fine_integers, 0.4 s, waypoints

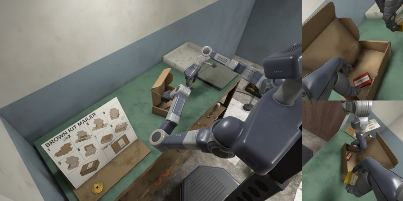R 555 -147 974, 0 0 -100, 4 100 0, 22, tips 15 21 124, 15 70 125, 7 45 62, -10 43 55, -22 42 51. L 547 48 911, 0 0 -100, -100 4 0, 33, tips 15 -13 125, 15 -80 125, 7 -43 74, -10 -40 66, -21 -39 60. Base. Camera -35 639 1840, 54 -40 -74, -61 -79 -1
55478,-14673,97387,-655,-31409,-45,2191,1461,2058,12442,1492,7024,12518,679,4474,6237,-997,4253,5548,-2192,4165,5058,54743,4785,91127,21743,-22626,15,3327,1478,-1332,12468,1500,-7978,12544,666,-4339,7398,-1006,-4014,6596,-2113,-3882,5966,0,0,0

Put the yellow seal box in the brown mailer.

56471,-11754,96651,-657,-31407,-42,725,1531,3307,12233,1659,5868,12341,677,4476,6229,-1049,4208,5573,-2153,4165,5049,50853,2990,96376,21942,-22859,486,3347,1494,-1323,12469,1503,-7996,12546,667,-4340,7409,-1017,-4032,6553,-2076,-3881,5962,-5,-12,-2
